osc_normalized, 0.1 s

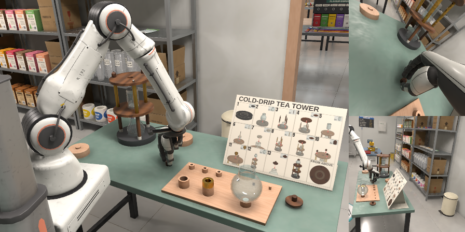R 489 -223 28, 0 0 -100, 85 52 0, 20, tips 21 46 177, 34 88 178, 9 88 178, -14 57 94, -30 55 84. Camera -640 -561 731, 89 24 -39, 23 -97 -5

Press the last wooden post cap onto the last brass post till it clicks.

[0.002, 0.002, 0.002, 0.005, 0.006, 0.001, 0.83, 0.000, 0.011, 0.000, 0.000, -0.010, 0.000, 0.000, -0.011, 0.000, 0.000, 0.000, 0.000, 0.000, 0.000, 0.000]
